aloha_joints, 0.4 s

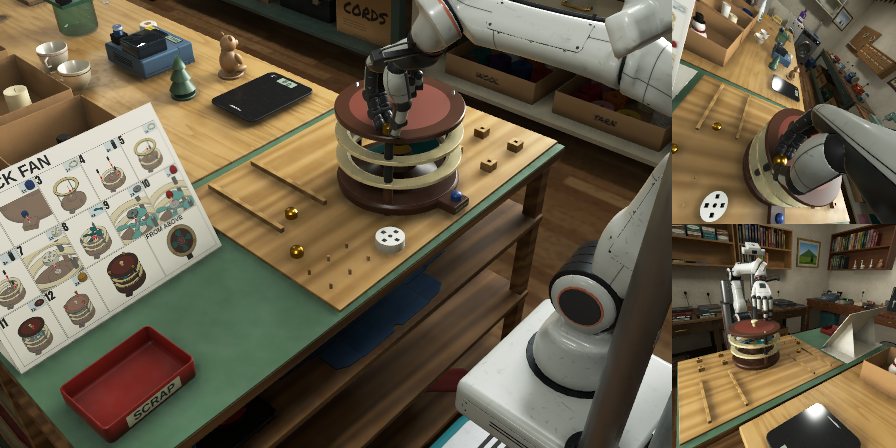R joints -5 -23 112 -36 67 11, 500 1 216, -1 -1 -100, 94 -33 0, 17, tips 23 50 175, 33 87 177, 9 88 177, -14 58 87, -30 57 78. Torso joints 305. Base. Camera -240 860 883, 56 -54 -62, -71 -70 -3
[-0.090, -0.396, 1.962, -0.631, 1.177, 0.189, 0.12, 0.023, 0.050, 0.175, 0.033, 0.087, 0.177, 0.009, 0.088, 0.177, -0.014, 0.058, 0.087, -0.030, 0.057, 0.078, 0.305, 0.000, 0.000, 0.000]

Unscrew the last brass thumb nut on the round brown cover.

[0.112, -0.392, 1.958, -0.139, 1.110, -0.586, 0.01, 0.022, 0.056, 0.173, 0.033, 0.082, 0.176, 0.009, 0.083, 0.175, -0.015, 0.059, 0.081, -0.030, 0.059, 0.074, 0.305, 0.000, 0.000, 0.000]
